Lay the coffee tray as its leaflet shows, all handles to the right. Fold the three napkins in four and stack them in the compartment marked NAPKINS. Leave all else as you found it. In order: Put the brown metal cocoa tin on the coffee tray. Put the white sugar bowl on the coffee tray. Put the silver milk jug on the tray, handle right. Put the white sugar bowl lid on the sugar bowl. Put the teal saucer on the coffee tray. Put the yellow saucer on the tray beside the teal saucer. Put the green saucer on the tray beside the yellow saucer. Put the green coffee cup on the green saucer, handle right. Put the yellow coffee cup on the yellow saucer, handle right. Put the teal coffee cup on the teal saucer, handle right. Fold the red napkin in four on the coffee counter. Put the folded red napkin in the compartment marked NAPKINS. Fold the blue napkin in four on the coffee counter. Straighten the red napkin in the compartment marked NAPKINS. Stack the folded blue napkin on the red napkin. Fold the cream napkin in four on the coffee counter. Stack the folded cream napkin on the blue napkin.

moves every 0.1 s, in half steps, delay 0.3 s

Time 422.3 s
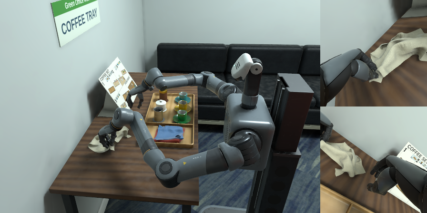C529 R463683583491599497401491514028t517524623i526569625m506569624r485569621e573660619 L435702518501600502594500465000t516461625i524446625m506447625r487453621e507677436

L504500467500496500500
L503502471
L504500475500498500500
hold
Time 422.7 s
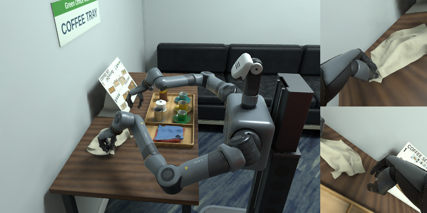C529 R463683583491599497401491514028t517524623i526569625m506569624r485569621e573660619 L436702511501600502595500468000t516461625i524446625m506447625r487453621e509679430

L501500496
hold
hold
hold
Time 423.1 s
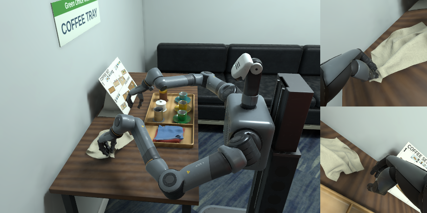C529 R463683583491599497401491514028t517524623i526569625m506569624r485569621e573660619 L436703505501600502595500470000t516461625i524446625m506447625r487453621e510680426

hold
L500500500
hold
R500502500e502494500 Le500490498
Re502490502 L500500500e502486498
Re504488501 Le504486499
Re504486501 L500502500e504488499
Re504484501 L500502500e504486499
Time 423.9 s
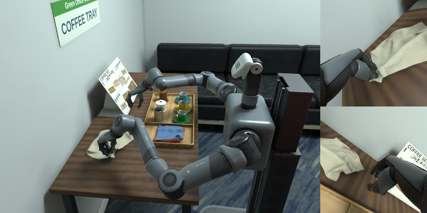C529 R463683583491599497401491514028t517524623i526569625m506569624r485569621e573659619 L436703505501600502595500469000t516461625i524446625m506447625r487452621e510679426

Re504482501 Le504484499
Re504480499 Le506482499
Re504480499 Le506480501
Re504478499 Le506478501
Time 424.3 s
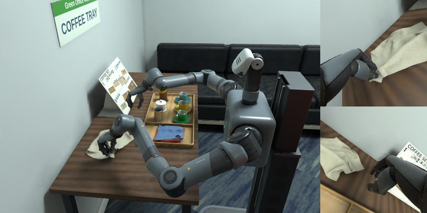C529 R463683584491600497401491514028t517524623i526569625m506569624r485569621e573656619 L436703505501600502595500469000t516461625i524446625m506447625r487452621e511676425

Re506476499 Le506476499
Re504476499 Le506476501
Re504476499 Le506476501
Re504478499 Le507476503
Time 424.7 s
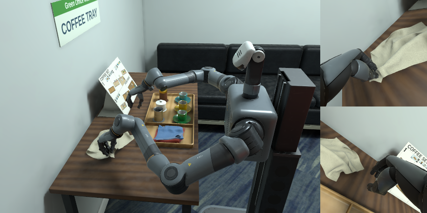C529 R463683583491599497401491514028t517524623i526569625m506569624r485569621e574652619 L436703506501600502595500469000t516461625i524446625m506447625r487452621e512672425

Re504478497 Le507474503
Re504476497 Le507474503
Re504476497 Le507474503
Re504476497 Le507474505
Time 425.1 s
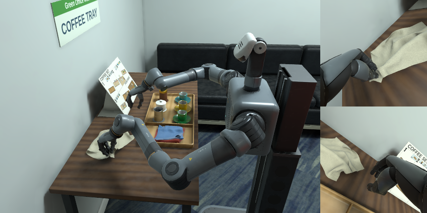C529 R463683583491600497401491514028t517524623i526569625m506569624r485569621e575646619 L436703505501600502595500469000t516461625i524446625m506447625r487452621e514666425

Re503476495 Le507472505
Re501476496 L500500500e507472505
Re503478495 Le507472507
Re503478495 Le507472507
